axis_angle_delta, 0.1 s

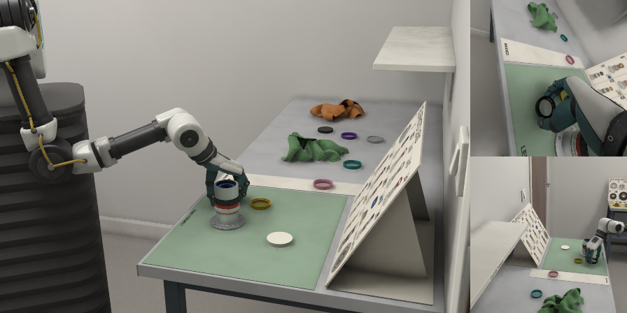R 467 -223 18, 0 0 -100, 97 23 0, 49, tips 15 14 125, 24 77 125, 6 78 126, -10 40 66, -21 39 60. Base. Camera 159 -1483 604, 24 91 -34, 96 -27 -3

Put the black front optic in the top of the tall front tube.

position: 0.0 0.0 0.0; gripper: 3.2; thumb: 0.1 1.7 -0.3; index: -0.1 -0.6 -0.1; middle: 0.0 -0.7 -0.2; ring: 0.0 0.0 -0.3; little: 0.1 0.0 -0.3
base: 0.0 0.0 0.0
